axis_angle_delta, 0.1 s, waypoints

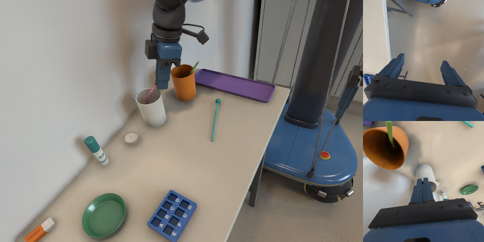R 550 -341 918, 23 -18 -96, 62 78 0, 4. L 533 113 958, 0 0 -100, 0 100 0, 94. Camera 927 8 1294, -54 -44 -72, -51 85 -14

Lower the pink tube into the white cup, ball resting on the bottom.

right position: 0.0 0.0 0.0; gripper: 4.0
left position: 0.0 0.0 0.0
